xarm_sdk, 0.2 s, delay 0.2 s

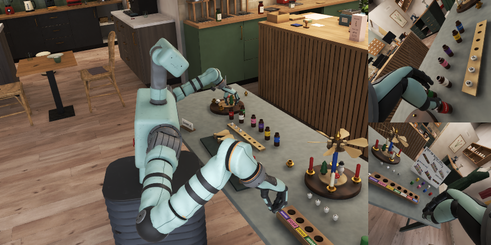R 320 -545 311, 0 0 -100, 100 -8 0, 0, tips 12 36 104, 18 44 105, 3 41 105. L 443 550 118, 1 0 -100, -98 21 -1, 33, tips 13 -17 104, 18 -63 106, 3 -62 105. Base. Camera 86 -1211 928, 4 89 -45, 99 -9 -10
right.set_servo_cartesian([320.4, -544.6, 311.3, -180.0, -0.2, 85.2])
right.set_gripper_position(0)
right.move_thumb(12.5, 36.2, 104.1)
right.move_index(17.9, 44.3, 105.0)
right.move_middle(3.2, 41.3, 105.2)
left.set_servo_cartesian([443.1, 550.2, 118.1, -179.6, 0.4, -102.3])
left.set_gripper_position(350)
left.move_thumb(12.7, -16.6, 104.3)
left.move_index(17.7, -62.6, 105.6)
left.move_middle(3.0, -62.1, 105.4)
base.move(0.0, 0.0, 0.0)

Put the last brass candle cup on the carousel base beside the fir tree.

right.set_servo_cartesian([320.3, -544.7, 311.3, -180.0, -0.3, 85.2])
right.move_thumb(12.7, 39.9, 102.8)
right.move_index(17.6, 41.9, 104.1)
right.move_middle(3.4, 40.0, 104.5)
left.set_servo_cartesian([470.8, 455.9, 127.4, -179.6, -0.2, -104.5])
left.set_gripper_position(353)
left.move_thumb(12.9, -16.3, 104.3)
left.move_index(17.7, -62.7, 105.6)
left.move_middle(3.0, -62.2, 105.4)
base.move(0.0, 0.1, 0.0)
